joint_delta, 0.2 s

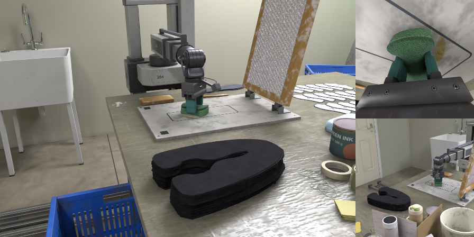R joints 2 79 79 0 -90 -42, 610 -23 32, 1 -1 -100, 64 -76 1, 35. Torso joints 505. Base. Camera 1616 -385 387, -90 26 -35, 29 96 -3

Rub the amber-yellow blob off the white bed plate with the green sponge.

R494498498503497505497 B500500500
